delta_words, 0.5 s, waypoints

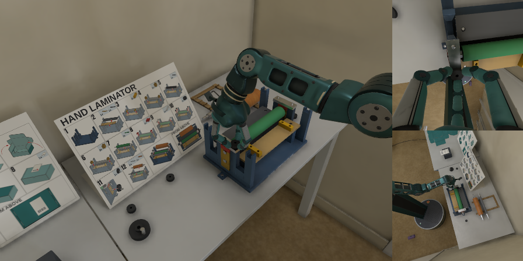R 74 539 556, 14 99 1, 99 -14 10, 22, tips 0 -21 152, 16 9 152, -16 9 151. Base. Camera 695, -5 66 75, 100 7 0

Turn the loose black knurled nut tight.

R left 2 up 1 cw 36 close 15t500507497i493495497m505495498 B500500500
